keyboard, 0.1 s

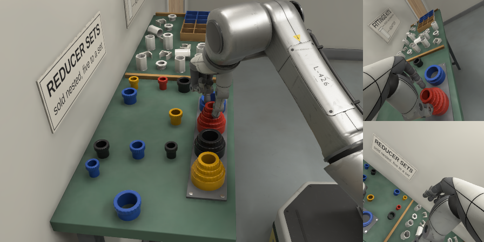R 88 154 784, 0 100 0, -100 0 2, 104, tips 9 -10 133, 25 112 135, 7 113 135, -11 113 131. L 63 399 579, 0 100 0, 31 0 -95, 23, tips 14 -24 134, 16 -78 135, 7 -48 71, -11 -45 63. Camera 469, 0 61 79, 100 0 0

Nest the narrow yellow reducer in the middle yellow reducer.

L> r2 x1 index -1 1 0 middle 0 0 2 ring 0 1 2
